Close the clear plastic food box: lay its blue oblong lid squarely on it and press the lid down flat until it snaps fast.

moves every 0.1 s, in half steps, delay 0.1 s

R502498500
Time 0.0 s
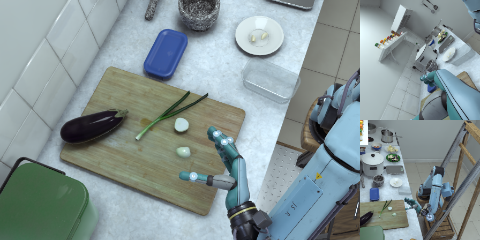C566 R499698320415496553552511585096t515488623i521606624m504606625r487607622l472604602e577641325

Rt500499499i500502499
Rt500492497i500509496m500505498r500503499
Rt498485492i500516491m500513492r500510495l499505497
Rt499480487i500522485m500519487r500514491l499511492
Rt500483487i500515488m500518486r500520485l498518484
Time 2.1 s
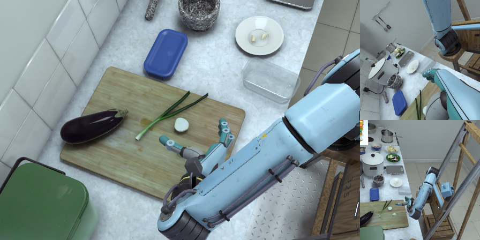C566 R496702336458534584590528534096t515475615i521617617m504618619r488618615l472615595e565643328

R481512561461560512500t500503502i500499500m500498501
R481512561465560514500t500495498i500502499m500501500e467504524
R481512563467562518500t500497499m500501500e469504526
R479514565471562521500
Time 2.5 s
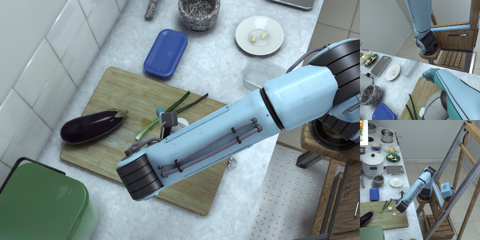C566 R493705347488554583593537490096t515480618i521615618m504616619r488618615l472615595e559644333

R479516567473562523500
R479516567477564521500
R481516567481564521500
R479518565483566521500
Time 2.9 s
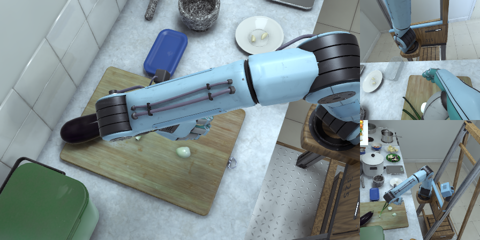C566 R490708357509567574577542452096t515477617i521616617m504617619r488618615l472615595e554644338

R479518565485566519500
R479520565487568517500e468508530
R479520567489568515500e469510528
R481520565491570516500e469512528
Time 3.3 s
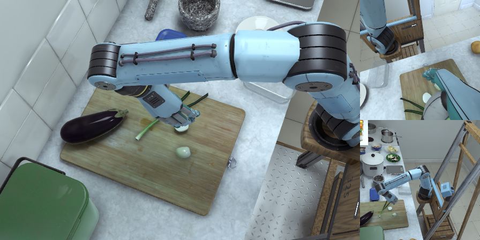C566 R487712367528575560548543424096t515477617i521616617m504617619r488618615l472615595e548645344

R481522565491570514500
R481522563491570512500
R481522563491570512500
R481524561492570510500
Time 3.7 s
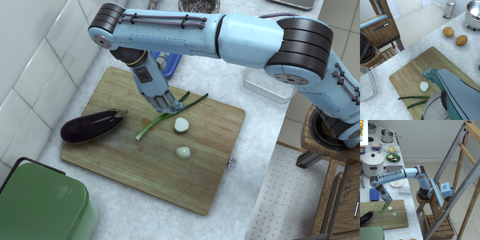C566 R484715376541580544515541410096t515477617i521616617m504617619r488618615l472615595e543647349

R483524561490570507500
R483526559488570507500e474512535
R483526559488570509500e478510533
R485528557488570509500
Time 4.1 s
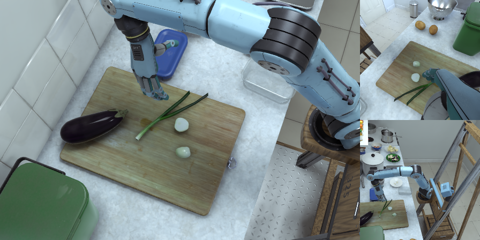C566 R481720386551584517472535411096t515477617i521616617m504617619r488618615l472615595e538649355

R487528555486570509500
R487530555486568509500
R487530553485568511500
R489530552485568511500e501500526
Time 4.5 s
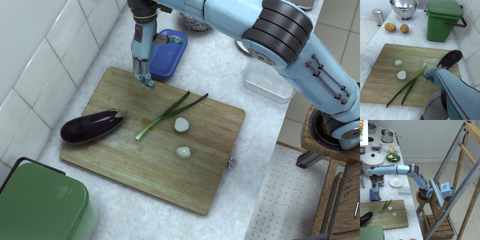C566 R478726395548587490437526427096t515477617i521616617m504617619r488618615l472615595e536650361

R491532550485570513500e505498522
R492534548485568515500e507496518
R492536546485568517500e511494519
R492536544485568519500e515492515
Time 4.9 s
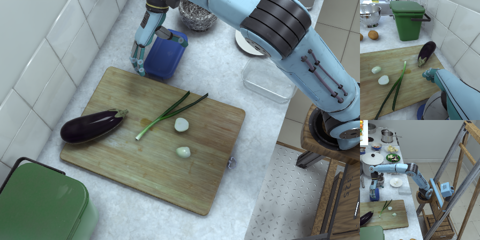C566 R475731402533588466412516455096t515477617i521616617m504617619r488618615l472615595e536650365

R494538540487568521500e517490511
R496540538489568521500e520488507
R496544534491562522500e514490505
R494546532493554520500e504498504
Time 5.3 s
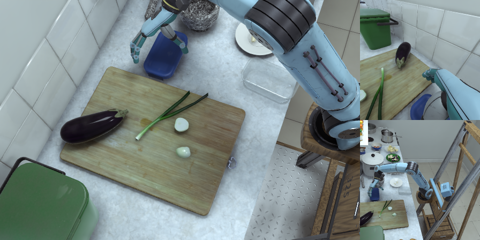C566 R472738409507587450400503492096t515477617i521616617m504617619r488618615l472615595e539649368

R493550528497540514500
R491550526
R493540518
R497524512
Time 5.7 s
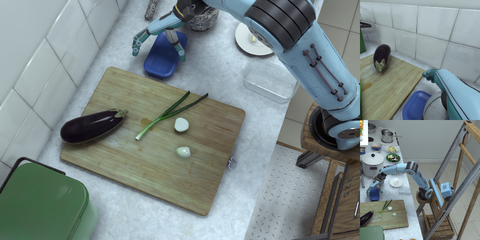C566 R470746414486585449402495518096t515477617i521616617m504617619r488618615l472615595e537650369

hold
hold
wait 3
R502496496
hold
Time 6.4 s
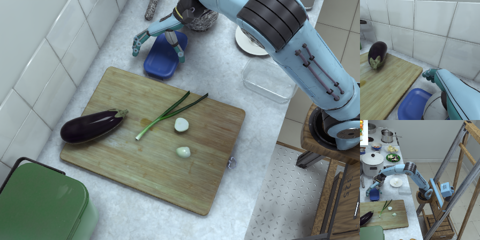C566 R469749415486585449402494518096t515477617i521616617m504617619r488618615l472615595e535652370

hold
R502496498
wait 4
R504502500
R506506502
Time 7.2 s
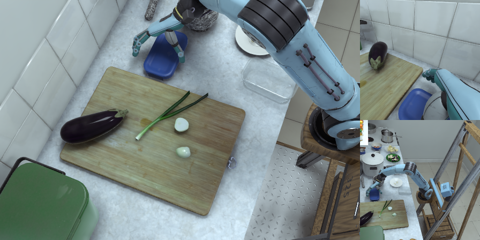C566 R470749415486585449402494518096t515477617i521616617m504617619r488618615l472615595e535651370

R506510502
R506512502
R506512500
R504514500
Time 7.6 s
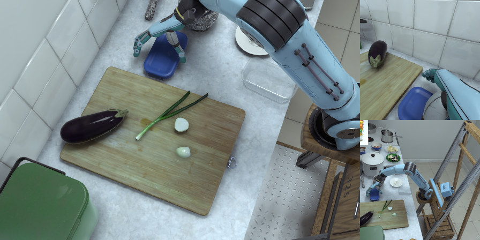C566 R470750415486585449402494518096t515477617i521616617m504617619r488618615l472615595e534652371

R502512500
R502512500
R502512498
R502512498
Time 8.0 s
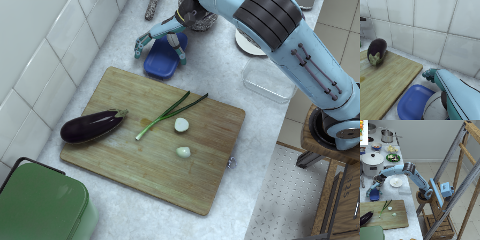C566 R470753416486585449402494518096t515477617i521616617m504617619r488618615l472615595e533653371

R502512498
R502512500
R502512500
R502512500
